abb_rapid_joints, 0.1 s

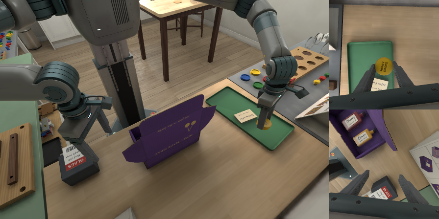R joints 94 50 -105 119 -94 77 -158, 522 -246 208, 0 1 -100, 74 -67 -1, 95. L joints 78 44 -98 75 -103 65 -133, 730 376 93, 18 4 -98, 19 -98 -1, 54. Torso joints 817. Base. Camera 877 -192 674, -58 32 -75, 53 85 -5
T_ROB_R: MoveAbsJ [93.5,49.6,-105.3,119.0,-94.2,77.3,-158.4], vmax, fine, tool0;
T_ROB_R: g_MoveTo 95.3;
T_ROB_L: MoveAbsJ [77.5,43.6,-97.6,75.3,-103.4,64.9,-132.8], vmax, fine, tool0;
T_ROB_L: g_MoveTo 54.4;
Set_torso [816.8];
Set_base [0.0,0.0,0.0];

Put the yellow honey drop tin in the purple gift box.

T_ROB_R: MoveAbsJ [93.5,49.5,-105.4,119.0,-94.3,77.4,-158.4], vmax, fine, tool0;
T_ROB_L: MoveAbsJ [78.4,49.2,-98.8,95.5,-108.7,68.0,-120.1], vmax, fine, tool0;
T_ROB_L: g_MoveTo 44.4;
Set_base [-0.1,0.0,0.0];
